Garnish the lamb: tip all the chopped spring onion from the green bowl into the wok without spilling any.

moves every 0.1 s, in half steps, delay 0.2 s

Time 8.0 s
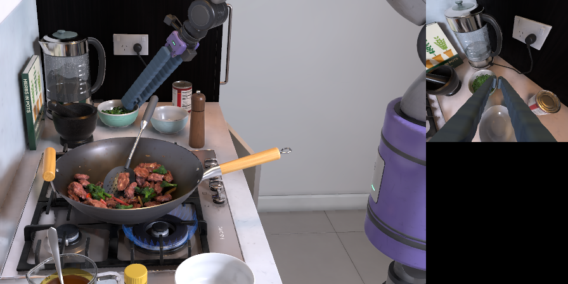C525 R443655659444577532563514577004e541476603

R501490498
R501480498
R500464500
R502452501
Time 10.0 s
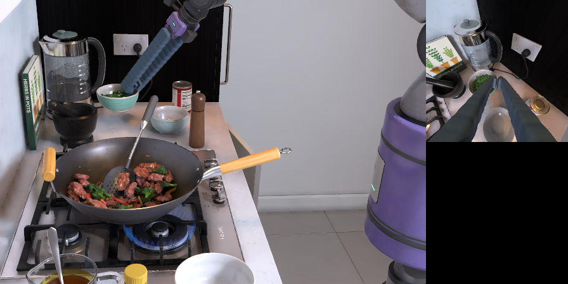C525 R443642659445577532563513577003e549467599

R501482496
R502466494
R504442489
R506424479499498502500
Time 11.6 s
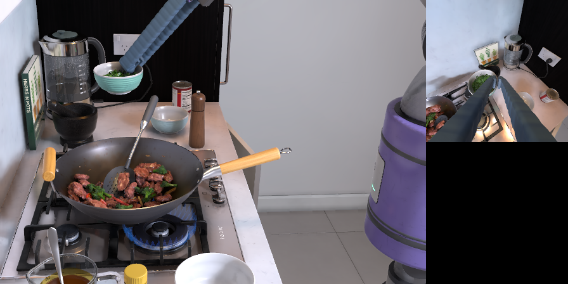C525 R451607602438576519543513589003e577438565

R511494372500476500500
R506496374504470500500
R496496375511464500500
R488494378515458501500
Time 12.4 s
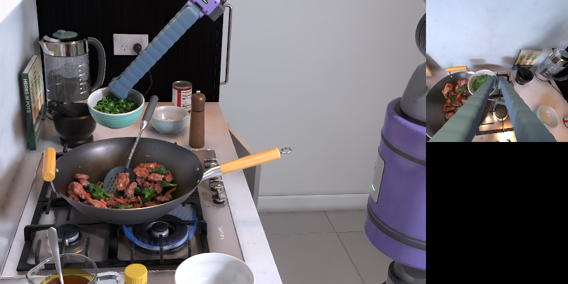C525 R450606551433574503497493600003e578436548

R475488452526460510500
R473482471529462513500
R478480483530466516500
R483480489532470516500
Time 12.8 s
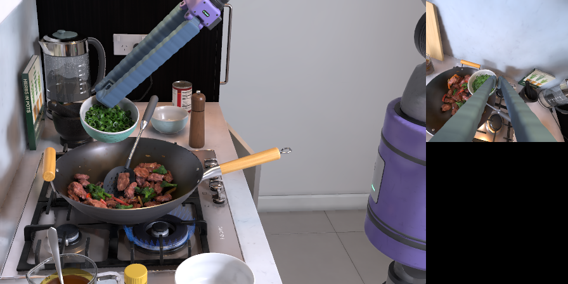C525 R444604540427568498470470591003e574438545

R487480489537476516500
R494482487539480517500
R504484484541486515500
R510486485542490514500
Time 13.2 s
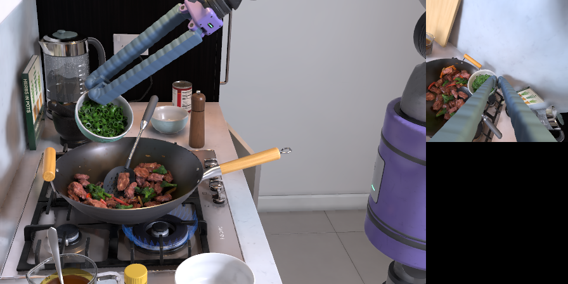C525 R440601538419559501459443571003e571440541

R514490480540494513500
R516492474538496512500
R519498471537498510500
R519500471536500507500
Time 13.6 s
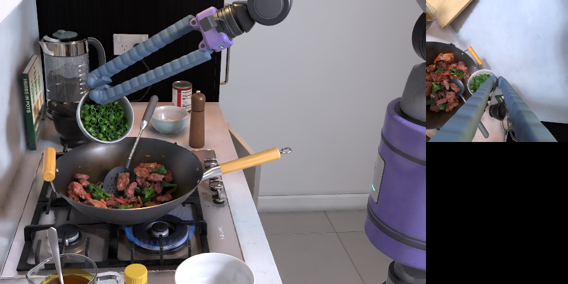C525 R443599534413548514463419546003e564445527

R518498470534500506500
R516498468534500506500
R516496470535500504500
R514494467535500503500
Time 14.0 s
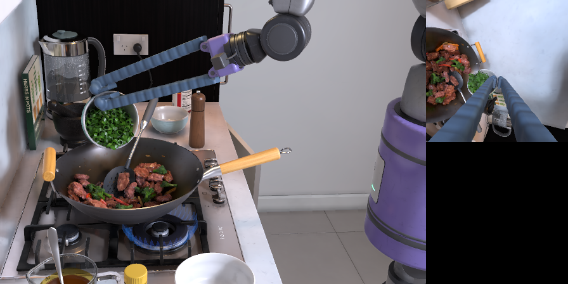C525 R446600527411538527468408522003e559453508

R513494466533500502500
R509496465533498504500
R509500465535498503500
R509502465537498503500
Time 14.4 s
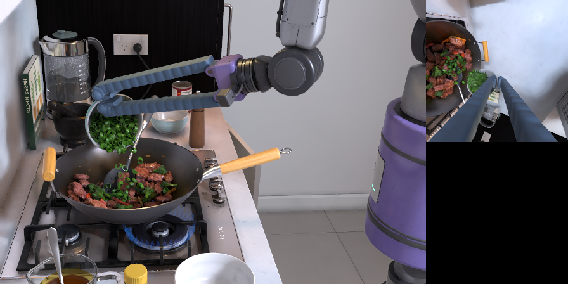C525 R449599520411528536469405497003e556463491

R509504465536496501500
R509506465536494501500
R509510469536494501500
R511512466536494501500
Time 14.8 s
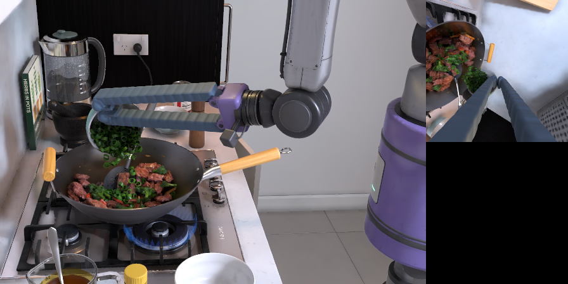C525 R450601512410517541470409470003e553476476

R510514467538492501500
R512516468540490502500
R513520471540492502500
R512520474540496502500
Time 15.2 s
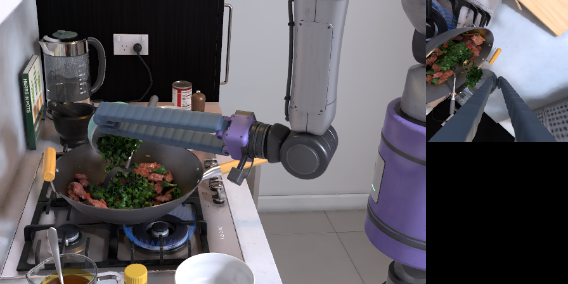C525 R452605505408504539473422444003e549492463

R510518478535498503500
R509516482529498502500
R506510489521498501500
R504504495515498499500
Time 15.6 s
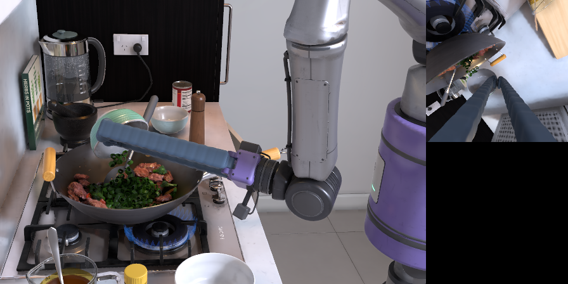C525 R454610500407493537475439425003e545510454

R503500499
hold
R503496499502500501500
hold
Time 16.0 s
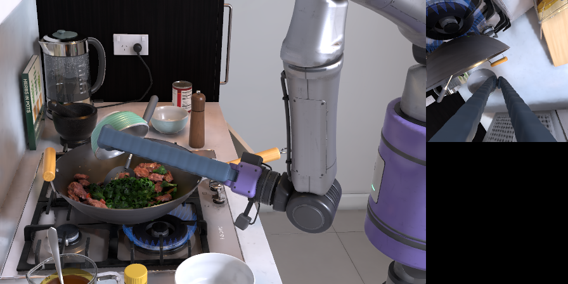C525 R455611499407491536476444421003e544513453

hold
hold
hold
hold
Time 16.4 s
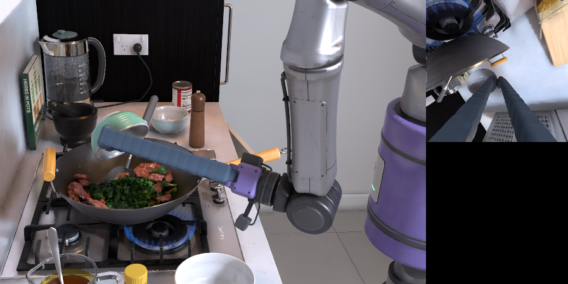C525 R455611499407490536476444421003e544514453

hold
hold
hold
hold
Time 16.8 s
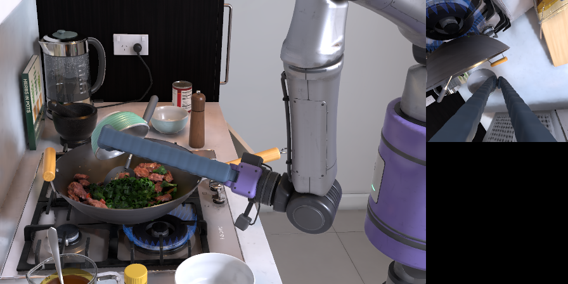C525 R455611499407490536476444421003e544514453

hold
hold
hold
hold
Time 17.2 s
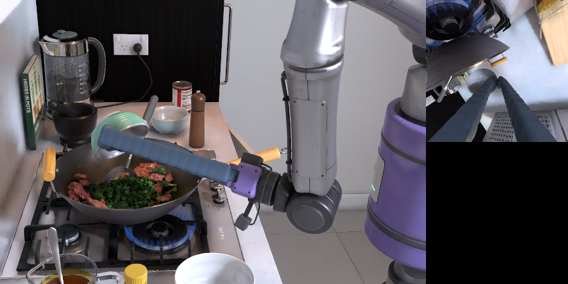C525 R455611499407490536476444421003e544514453

hold
hold
hold
hold
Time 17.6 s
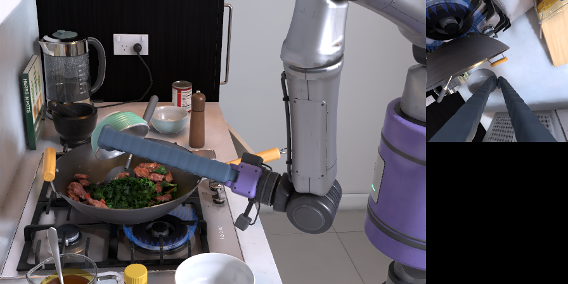C525 R455611499407490536476444421003e544514453

R500490504496500499500
R497486509488500498500
R493478519478500496500
R487470529472502494500
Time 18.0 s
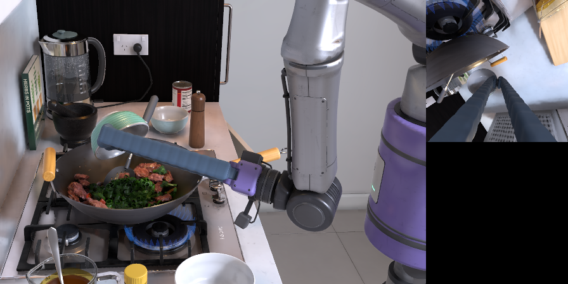C525 R454610500407493536475440424003e545510454

R482464549467508492500
R478460560462512492500
R476462574458516493500
R476466587455516496500
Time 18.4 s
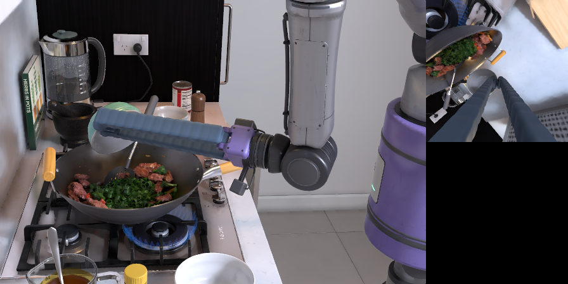C525 R450604509409508540469423444003e548487469

R480470595453514500500
R482474600452512501500
R482478600457512501500
R483482598460510500500
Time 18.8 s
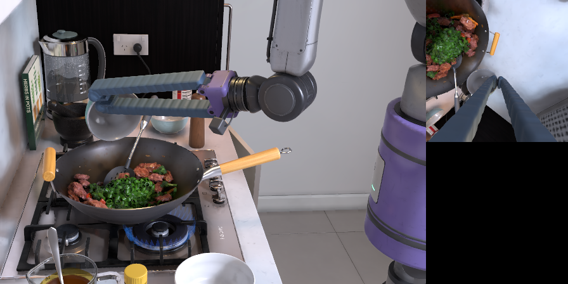C525 R445598530413525542464409480003e552465495

R482488594461510501500
R482488594463510501500
R480490593466510500500
R481490591467510498500
